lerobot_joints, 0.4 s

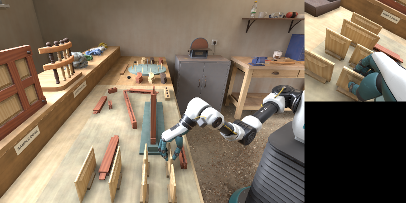R joints 74 1 64 -6 -88 33, 748 -248 97, 16 23 -96, 87 -50 2, 11, tips 16 37 123, 20 63 125, 4 63 124, -13 62 121, -27 61 109. Torso joints 211. Base. Camera 1090 145 598, -48 -76 -44, -84 54 1
{"j1.pos": 74.1, "j2.pos": 0.9, "j3.pos": 64.0, "j4.pos": -5.9, "j5.pos": -87.7, "j6.pos": 32.6, "grip.pos": 11, "thumb_x.pos": 16.1, "thumb_y.pos": 37.0, "thumb_z.pos": 122.8, "index_x.pos": 20.3, "index_y.pos": 63.0, "index_z.pos": 125.0, "middle_x.pos": 3.6, "middle_y.pos": 62.8, "middle_z.pos": 124.4, "ring_x.pos": -12.6, "ring_y.pos": 61.8, "ring_z.pos": 121.4, "little_x.pos": -27.2, "little_y.pos": 61.1, "little_z.pos": 109.3, "t1.pos": 211.3, "forward.pos": 0.0, "left.pos": 0.0, "turn_left.pos": 0.0}

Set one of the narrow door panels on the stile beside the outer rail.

{"j1.pos": 77.7, "j2.pos": 1.0, "j3.pos": 62.6, "j4.pos": -5.9, "j5.pos": -89.9, "j6.pos": 32.3, "grip.pos": 0, "thumb_x.pos": 17.1, "thumb_y.pos": 53.5, "thumb_z.pos": 116.8, "index_x.pos": 20.3, "index_y.pos": 51.1, "index_z.pos": 120.9, "middle_x.pos": 4.7, "middle_y.pos": 58.2, "middle_z.pos": 122.6, "ring_x.pos": -12.3, "ring_y.pos": 59.4, "ring_z.pos": 120.7, "little_x.pos": -27.2, "little_y.pos": 60.9, "little_z.pos": 109.3, "t1.pos": 211.3, "forward.pos": 0.3, "left.pos": 0.0, "turn_left.pos": 0.0}
